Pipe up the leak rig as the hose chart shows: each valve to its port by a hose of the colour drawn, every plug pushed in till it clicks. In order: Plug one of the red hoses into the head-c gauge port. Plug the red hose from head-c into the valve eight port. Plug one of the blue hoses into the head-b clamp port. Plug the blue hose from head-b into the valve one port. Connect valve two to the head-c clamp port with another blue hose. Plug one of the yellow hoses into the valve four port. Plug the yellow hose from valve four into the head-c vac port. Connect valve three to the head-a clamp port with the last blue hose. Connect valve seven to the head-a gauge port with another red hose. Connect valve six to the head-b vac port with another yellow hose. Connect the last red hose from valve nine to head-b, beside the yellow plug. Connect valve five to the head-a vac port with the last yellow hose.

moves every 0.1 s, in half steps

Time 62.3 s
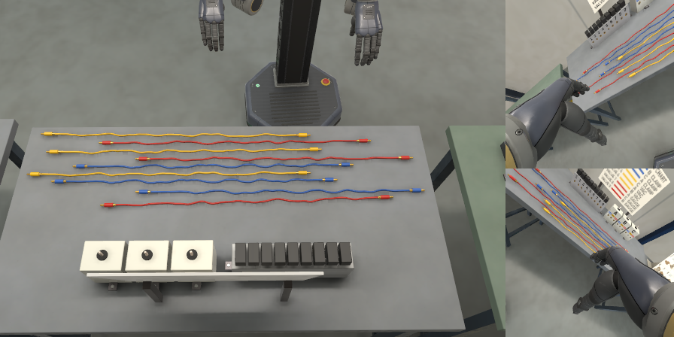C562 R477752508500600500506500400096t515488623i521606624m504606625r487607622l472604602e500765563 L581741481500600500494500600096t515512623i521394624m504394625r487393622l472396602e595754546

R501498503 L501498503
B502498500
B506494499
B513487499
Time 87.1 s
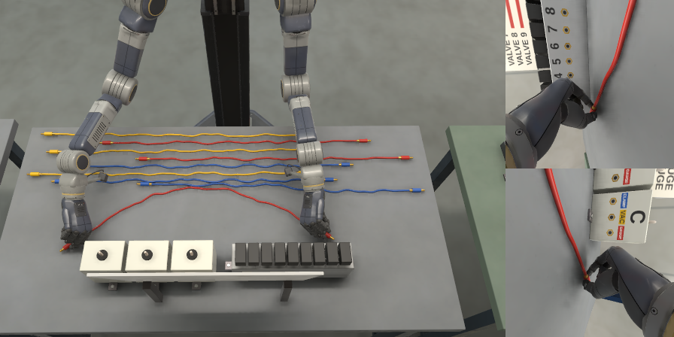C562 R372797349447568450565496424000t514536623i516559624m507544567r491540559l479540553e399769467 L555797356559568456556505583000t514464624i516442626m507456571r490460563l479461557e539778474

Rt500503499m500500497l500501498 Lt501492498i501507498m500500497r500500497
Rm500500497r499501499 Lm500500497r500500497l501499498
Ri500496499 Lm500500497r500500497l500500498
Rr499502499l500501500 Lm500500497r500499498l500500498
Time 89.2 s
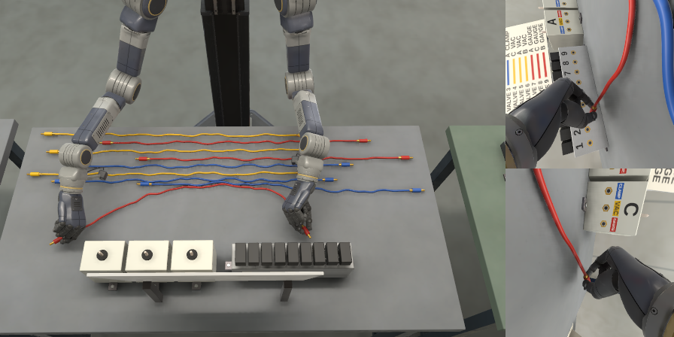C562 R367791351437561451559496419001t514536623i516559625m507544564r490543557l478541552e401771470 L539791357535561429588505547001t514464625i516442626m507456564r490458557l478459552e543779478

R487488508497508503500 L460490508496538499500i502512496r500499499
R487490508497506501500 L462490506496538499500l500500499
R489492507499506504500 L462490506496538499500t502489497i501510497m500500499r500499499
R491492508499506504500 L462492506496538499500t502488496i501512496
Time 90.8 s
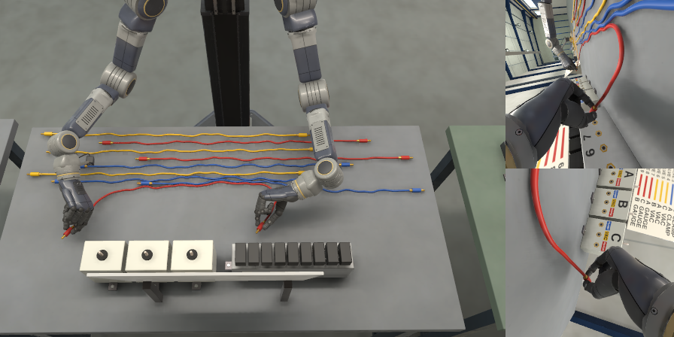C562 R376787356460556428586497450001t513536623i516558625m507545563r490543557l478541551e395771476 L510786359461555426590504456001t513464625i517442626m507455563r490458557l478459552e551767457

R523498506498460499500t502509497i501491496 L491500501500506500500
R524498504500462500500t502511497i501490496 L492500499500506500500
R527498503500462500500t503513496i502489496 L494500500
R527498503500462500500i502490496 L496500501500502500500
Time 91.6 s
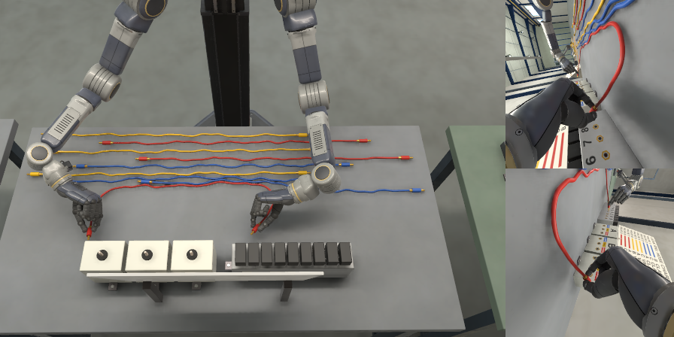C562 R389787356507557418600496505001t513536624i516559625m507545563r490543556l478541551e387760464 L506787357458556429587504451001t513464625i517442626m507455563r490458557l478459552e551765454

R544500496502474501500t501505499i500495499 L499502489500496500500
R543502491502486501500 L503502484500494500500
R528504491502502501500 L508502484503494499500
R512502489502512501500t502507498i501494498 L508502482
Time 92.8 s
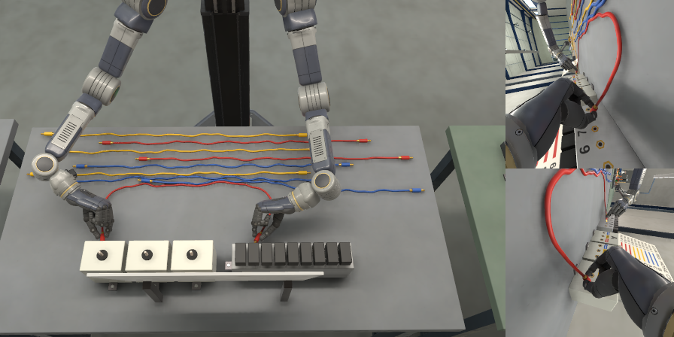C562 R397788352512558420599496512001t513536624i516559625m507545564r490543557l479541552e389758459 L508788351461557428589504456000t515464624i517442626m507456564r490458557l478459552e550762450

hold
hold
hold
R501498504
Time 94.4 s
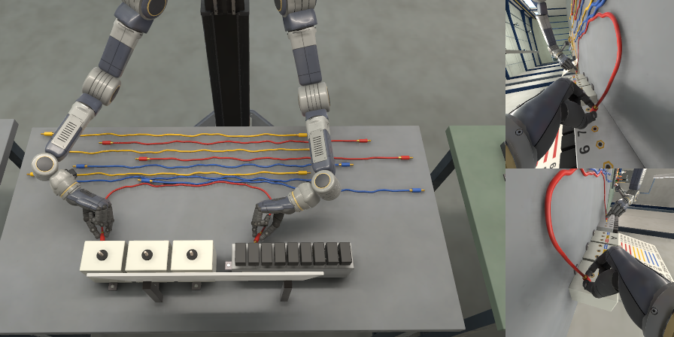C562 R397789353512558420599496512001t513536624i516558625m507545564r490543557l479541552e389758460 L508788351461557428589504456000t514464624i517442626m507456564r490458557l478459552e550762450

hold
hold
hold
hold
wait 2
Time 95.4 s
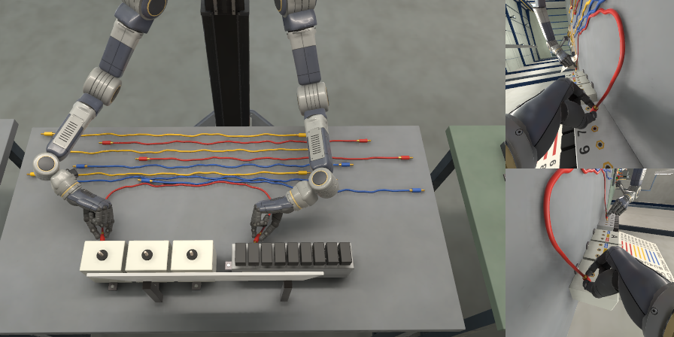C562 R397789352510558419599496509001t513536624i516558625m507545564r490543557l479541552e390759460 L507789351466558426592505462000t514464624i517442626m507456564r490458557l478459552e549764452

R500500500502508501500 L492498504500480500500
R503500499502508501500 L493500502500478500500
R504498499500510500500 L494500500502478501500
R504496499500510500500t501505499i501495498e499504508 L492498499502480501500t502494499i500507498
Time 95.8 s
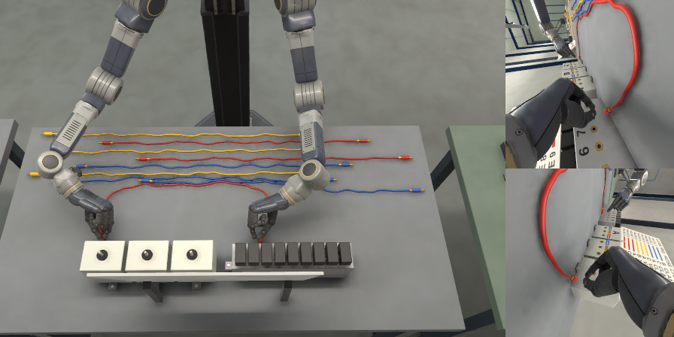C562 R397789352505559420600496503000t516541622i516555624m507545564r490543557l479541552e391761462 L506789351479559422597505477000t514459623i517447625m507456564r490458557l478459552e547768457

R504496499502508501500t500503499i501496498 L492496499501480498500t501496499i500505498
R501498503500500500500t499496502i500501501m499499511r500497509l500498508 L501498503500500500500t501502502i500500501m499501510r500502509l501502508
Rt499499502 Lt500499501i500501501
Ri499500502 Li500502501
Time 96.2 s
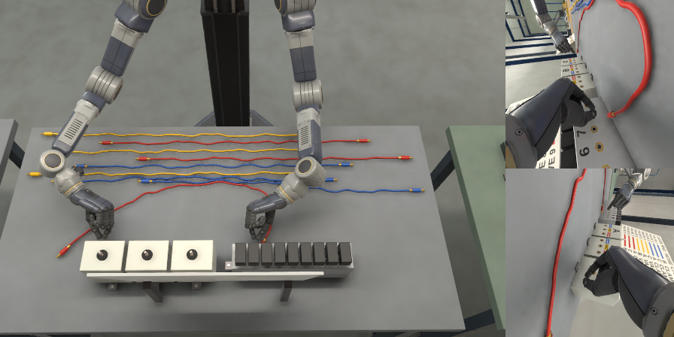C562 R397789352503560420600496501000t515539624i517555625m506543572r490540564l478539558e390761463 L506789350482559422598505481000t515460624i517447626m506457572r490460564l479461558e547769458

Rt500503501i500498501m500500502 Lt501498499i500503499r500500502
Rt500504500i500496500 Lt501492498i501508497m500500499r500500499l500500499
Rt500503499 Lt502488496i502511496m500500497r500500498l500500498
Rt500500499i500499499 Lt501490497i501506498r500500498
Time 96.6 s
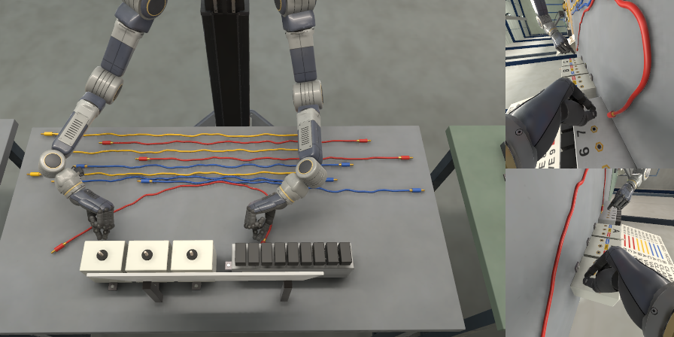C562 R397789352503559420600496501000t515542625i516554626m506543574r490540566l478539560e390761463 L506789351481559422598505480000t514461625i517451625m506457573r490460565l479461559e547769458

R501498498t500495499i500504499 L503500499t501499499i499496500m501500500r500500499l501500500
R496494501t500491500i499508500 L504500501t501507500i498486502m500500502r500500502l500500501
R486486504t500491500i499509500 L506498506t501508500i498486501m500500503l500500502
R475480504500506500500 L508496509500504500500
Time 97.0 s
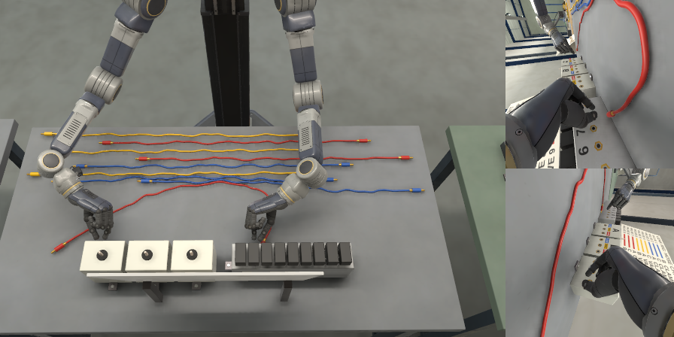C562 R395788351503559420600496501003t515534624i516560625m506543574r490540566l478539560e389760462 L506789351481559422598505480001t515466625i516443627m506457574r490460566l479461559e547769458

R469474504501514498500t500497500 L508496507503506499500
R468474502503524499500 L509498503503508499500i500498499
R468478500504532499500 L509498503503512499500
R473484499504534499500 L510498501504512499500
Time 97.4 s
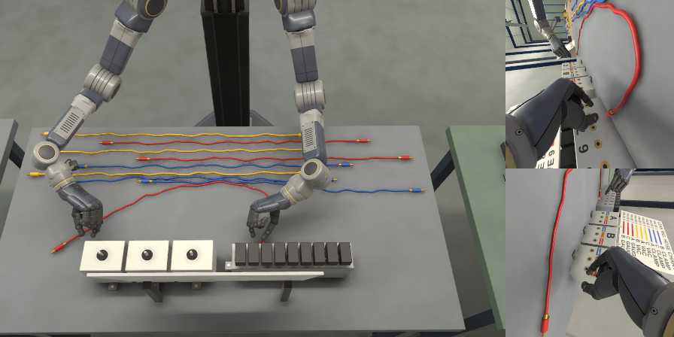C562 R388783352490561421599495484007t515531624i515563625m506543574r490540566l478539560e388761465 L508789351477561424596504474006t515469625i515438625m506457575r490460566l479461560e549767456

R475490498504536499500 L510498501505512497500i500499500
R476494496503536497500 L510496501505512497500
R476498496503536497500 L510496501503510497500
R474502496504536499500 L508498501503510499500
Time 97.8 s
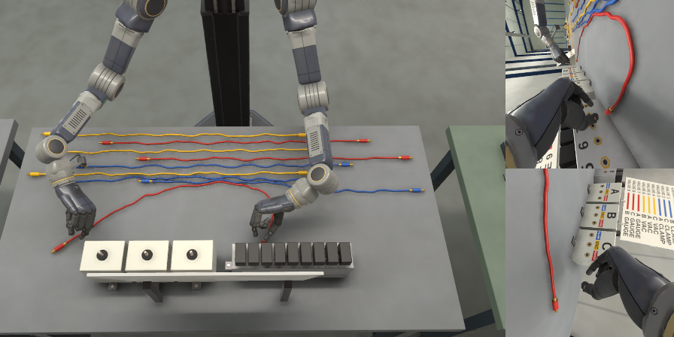C562 R381782351471564429591494458007t515531624i515563625m506543574r490540566l478539560e390764468 L509788351472564428594504466007t515469625i516438625m506457575r490460566l479461560e550763452

R477506494504536499500 L508498501504512499500
R477510492503536499500 L509498499505512497500
R477514492503536499500 L507496498505512497500
R475514492503532499500 L507498498504510499500
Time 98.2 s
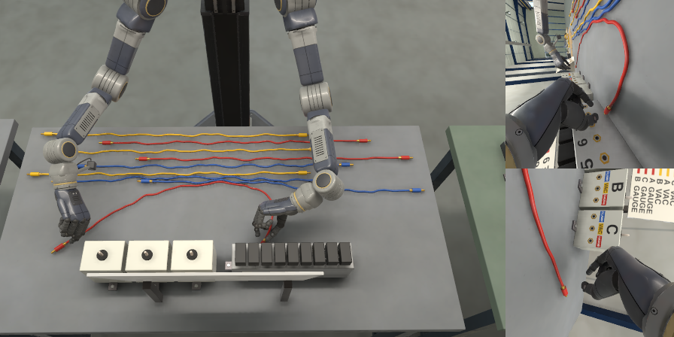C562 R375785349454566441576495435007t515531624i515563625m506543574r490540566l478539560e392766468 L511788351466566433591504458007t515469625i516438625m506457575r490460566l479461560e551759447

R477514492503528499500 L507498498503508499500
R480510496503522499500 L506498500501506498500
R488506498502514501500 L504496501501506498500
R494504500500508500500
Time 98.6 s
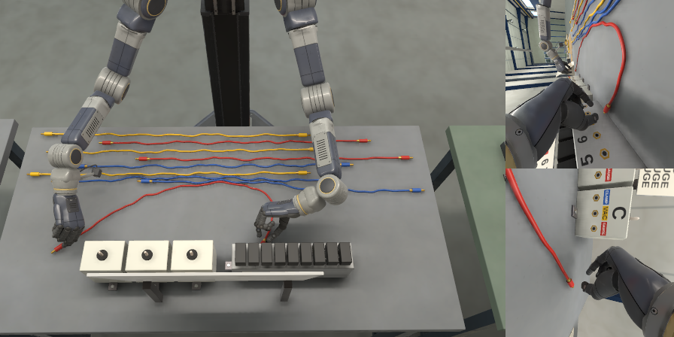C562 R370788348446568450565496424007t515531624i515563625m506543574r490540566l478539560e394765466 L512788350463568436588504453007t515469625i516438625m506457575r490460566l479461560e552755444

hold
R499498502500500500500
hold
R501498503
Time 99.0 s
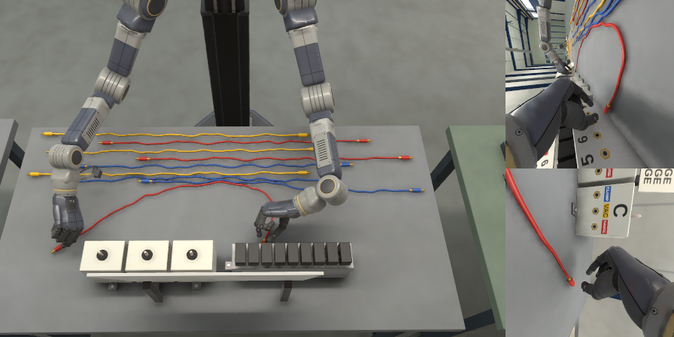C562 R370788348445568451563496423007t515531624i515563625m506543574r490540566l478539560e394765466 L512788350463568436588504453007t515469625i516438625m506457575r490460566l479461560e552755443

R499504504 L502504501
R492512504 L501514498502500501500
R488524504 L497524497
R486532504 L497532497500502500500
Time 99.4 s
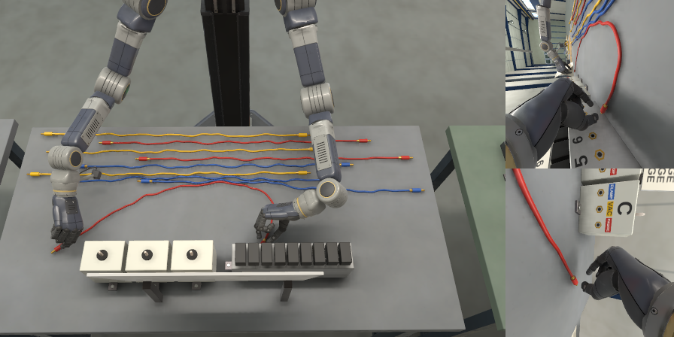C562 R369790348445568451564496423007t515531624i515563625m506543574r490540566l478539560e394766466 L512790350463568437588504453007t515469625i516438625m506457575r490460566l479461560e551754442

R488534504 L499534497
R494532504 L498530499
R499524502 L499522502
R502514501 L501514504
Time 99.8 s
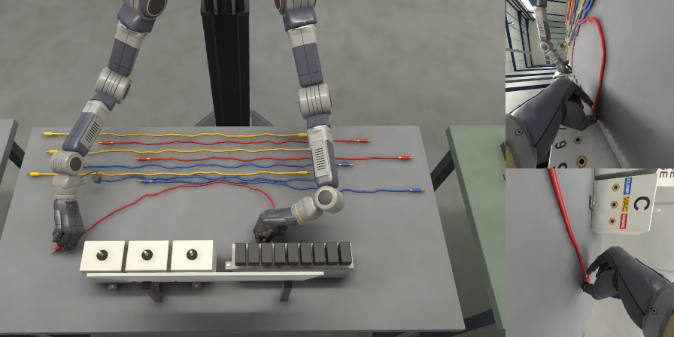C562 R366798348445568451564496423007t514531624i515563625m506543574r490540566l478539560e395766467 L511798349462568437588504452007t514469625i516438625m506457575r490460566l479461560e549753441

R501508503502500501500 L503510505t501501500
L501508504502500501500
Rt503499500
Lt503502500
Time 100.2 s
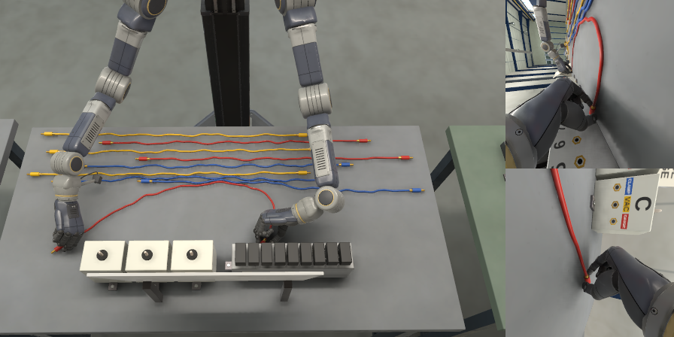C562 R366798348445568451564496423007t513531624i515563625m506543574r490540566l478539560e395766467 L511798349462568437588504452006t513468624i515438625m506457575r490460566l479461560e549752440

Rt503501500i500499500 Lt503499500i500501500
Rt502504500i500496500 Lt502496500i500504500
hold
R501500503i501495500 L501500503t502495500i501505500
R501492503t502503501i501494500 L501492503t502495500i501507500
R499488502t501503501i501493500 L501490503i501505500
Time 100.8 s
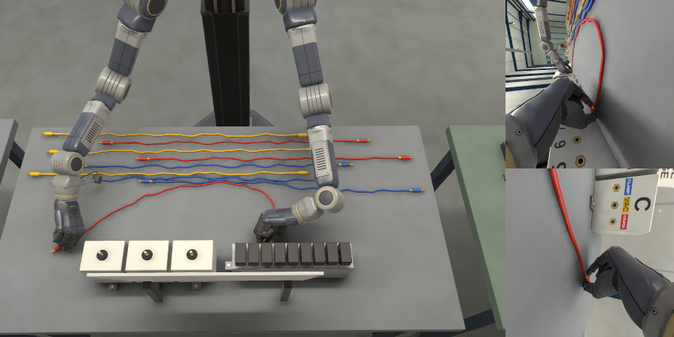C562 R367798348445568452564496423002t514534624i516560626m506543574r490540566l478539560e395766467 L511798349462568437588505452002t514465625i516440626m506457575r490460566l479461560e549752441

Rt501501500i501497499 Lt501496499i501505498m500500499
Rt501508497i501492497m500500498r500500499l501500499 L501494504t501490496i502511495m500500497r500500497l500500498
Rt501514494i502487494m500500497r500500497l501500497 Lt501484494i502516493
Rt501516494i502485494m500500497 Li502515494m500500497r500500497l501500497
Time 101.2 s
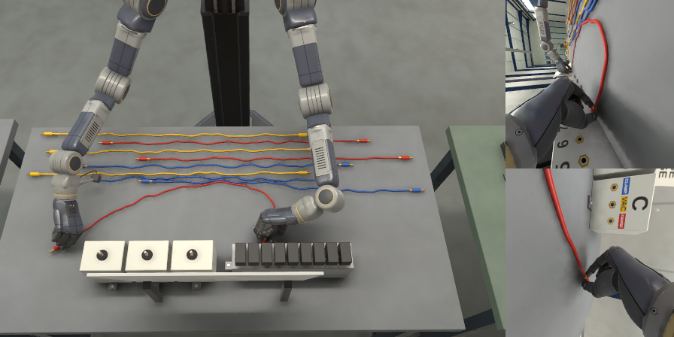C562 R366797348445568452564496423001t515535624i516558626m506544573r490540565l479539559e394766467 L511797349462568437588505452000t515465624i516442625m506457572r490460564l479461558e549753441

Rt501514495i502487495m500500498 Lt501486495i502513495m500500498r500500498
R503502503t501506498i501494498m500500499r500500501l500500501 L501502503t501494498i501506498m500500499r500500499l501500500
R503506503t500499500i500501500m500500502r500500502 L501506503t500501500i500499500m500500501r500500501l499500501
R500510500t501498500i500502500m500500502 L499508502t500502500i500498500
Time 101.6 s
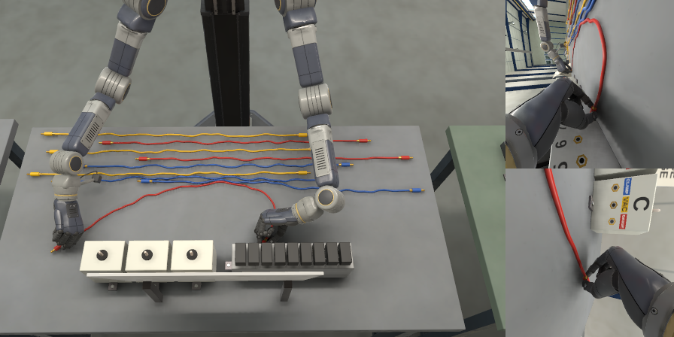C562 R366797348445568452564497423001t514535624i516558625m506544571r490540564l479539557e395766467 L511797349462568437588505452001t515465624i516442625m506456571r490460563l479461557e549753441

R496508499t501497500i500503500l500500501 L498508499t500503500i500497500
R496508499 L498508499l500500501
Ri500502500 L498508499
R500508500t501498501
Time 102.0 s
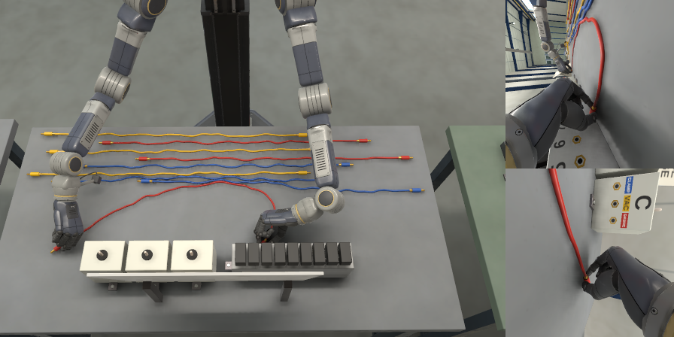C562 R366798348445568451564496423004t514532624i516560625m506544573r490540565l478539559e394765466 L511798349462568437588505452004t513467624i516440625m506456572r490460564l478461558e549751440

Rt501498501i499503501 Lt502502500
Rt501497501
Rt502497501 Li500498500
Lt503502501
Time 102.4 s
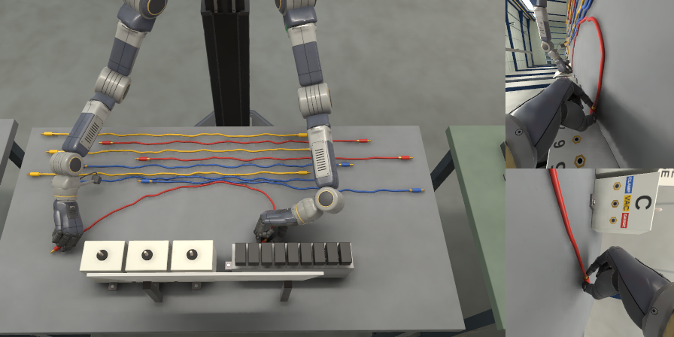C562 R366798348445568451564496423005t513532624i515561626m506544573r490540565l478539559e394766466 L511798348462568437588505452004t514467623i516440625m506456572r490460564l478461559e549751440

Ri500502500
Rt502504500i500495500m500500501r500500501l500500501 Lt502501501i500500501m500500502r500500502l501500501
Rt502505500i501495500 Lt502496499i500505499m500500501r500500501l501500500
Rt502506500i501494500 Lt502493498i501508498m500500497r500500497l501499497
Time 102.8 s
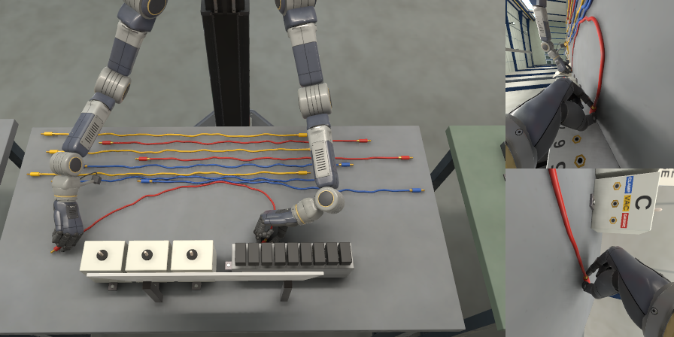C562 R366798348445568451564496423003t514533625i515560626m506544574r490540566l478539559e394766466 L511798348462568437588505452004t514467624i516440625m506456573r490460565l479461559e549751440

Rt501506500i501492499 Lt502492498i501508497m500500497r500500497l501500497
Rt501503499i501494498 Lt502494499i501507498m500500497r500500497l501500497
Rt502507497i502490496m500500498r500501498l501500498 Lt502495499m500500497r500500497l500500498
Rt502509497i502488496m500500497r500500497 Lm500500497l500500498
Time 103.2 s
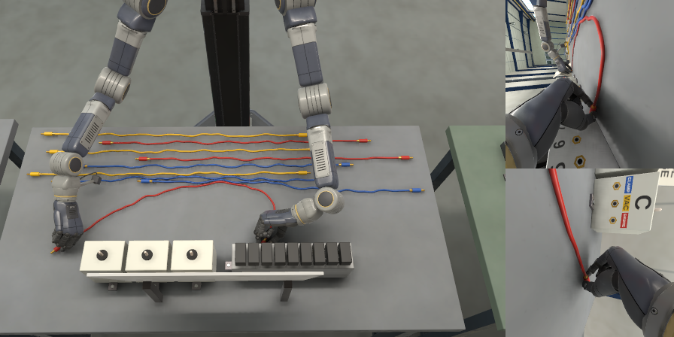C562 R366798348445568451564496423002t514535625i516559627m506544574r490540566l478539560e394766466 L511798348462568437588505452001t514464623i516441625m506456570r490460562l479461556e549751439

Rt502509497i502489496m500500497l501500497 Li501507498m500500497r500500497l500500498
Rm500500497r500500497
R501508504m500500497r500500497l501500498 Lm500500497r500499498l500499498
R501506509502504501500i502489497m500500497r500500497l501500498
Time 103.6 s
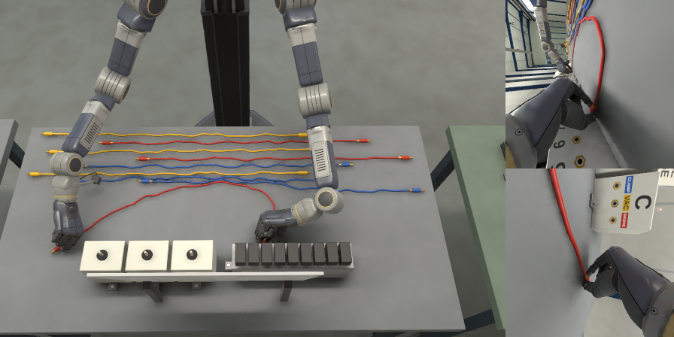C562 R366798348445568451564496423001t514535624i516558626m506544570r490540562l479539556e394766466 L511798348462568437588505452001t514464623i516441625m507456566r490460558l479460553e549751439

R504504514502508501500
R508496526499516502500m500500497r500501497l500500498 Lm500499498r499499499l500499499
R509486541499522504500
R513476557496518505500m500500497r500501497l500500498
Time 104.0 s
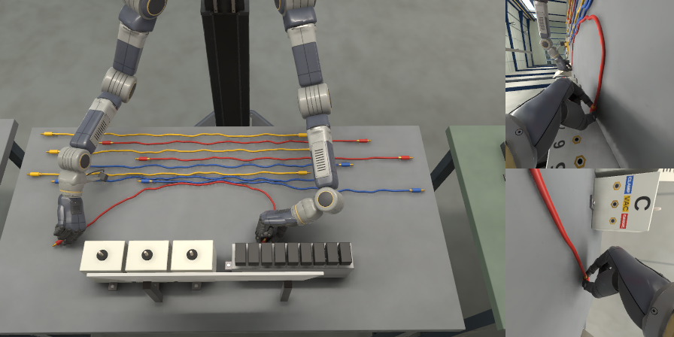C562 R367797353439566457555496417001t514535624i516557626m506544566r490541559l479540554e399770471 L511798348462568437588505452001t514464623i516441625m507455564r490459557l478459552e549751440

R515472568496506507500 Lm500500499r500499499l500499499
R517478569496488507500m500500497r500501498l500501498
R520482559496474507500
R522484547496466505500
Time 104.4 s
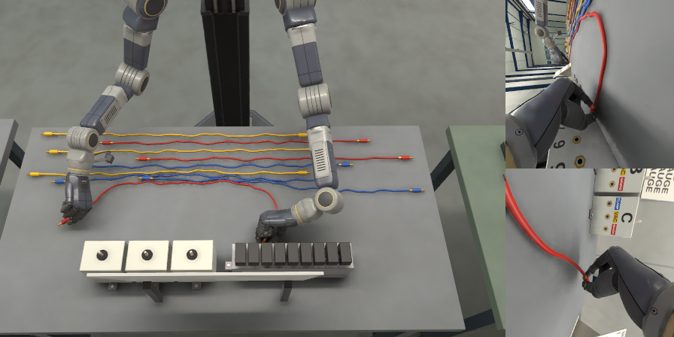C562 R370792366438562453558496419001t514535624i516557626m506544564r490541557l479540552e405777484 L511798348462568437588505452001t514464623i516441625m507455563r490458556l478458551e549751439

R522488535498464506500m500501499r499502499l500501499e489502532
R518492523499464504500e481496519
R514494515497464501500
R513494511498464499500
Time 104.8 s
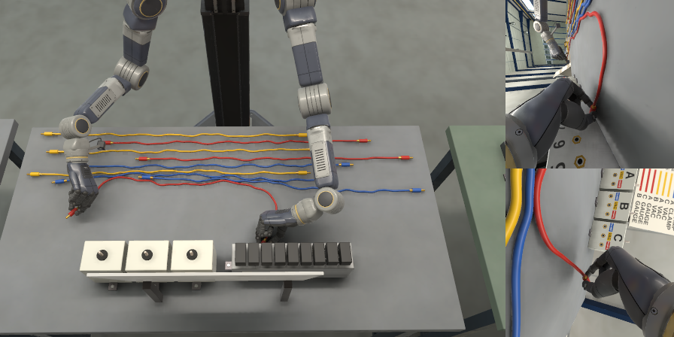C562 R375790372453559435579496439001t514534624i516557626m507545562r490543556l478541551e403777489 L511798348462568437588505452001t514464623i516441625m507455563r490458556l478458551e549751439

R512494508500464500500
R513496506500464500500
R513496504500464500500
R512496502498464499500
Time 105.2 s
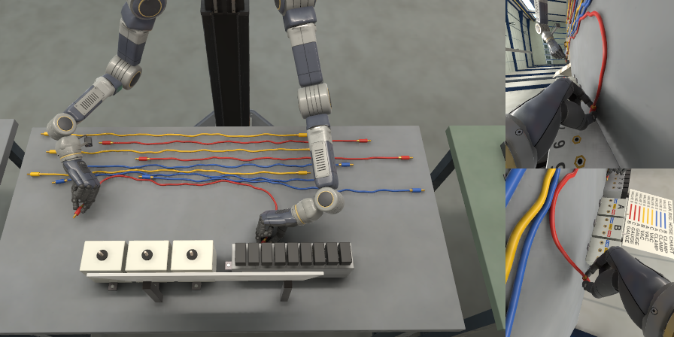C562 R378789373472559424593497463001t514534624i516557626m507545562r490543556l478541551e397774487 L511798348462568437588505452001t514464623i516441625m507455563r490458556l478458551e549751439

R513496500498464499500
R518496496500464500500t502507499i501493498m500500501r500500501l500500501
R523494487500464500500t502505499i500495498m500499503r500499502l501500502
R532496475498466499500t502506498m500499504r500499503l501499503
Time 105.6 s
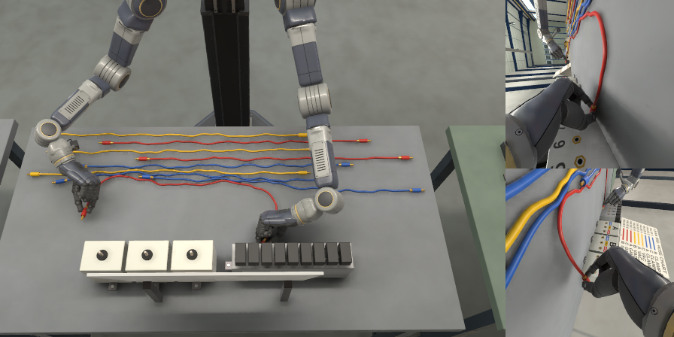C562 R383788371493558419599496489002t514534625i516557626m507545563r490543557l478541552e390769481 L511798348462568437588505452001t514464623i516441625m507455563r490458556l478458551e549751439

R540496463498468499500r500499503
R547498448500476500500m500500503
R547500440502488501500
R541502446502496501500
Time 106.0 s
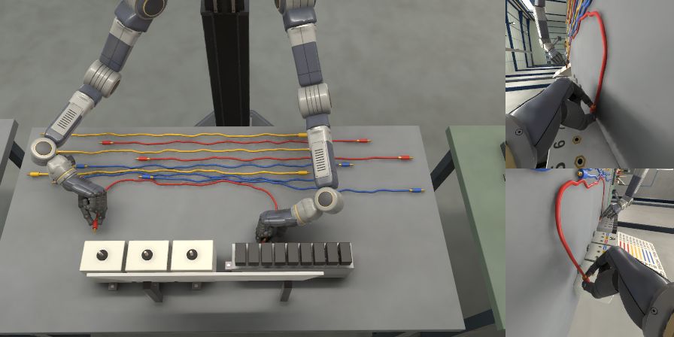C562 R392788360508558419600496507002t515534624i516557626m507544567r490542559l479540554e387762469 L511798348462568437588505452001t514464623i516441625m507455563r490458556l478458551e549751440

R533500458e501482465
R520500473 L501508504
R511500485
hold
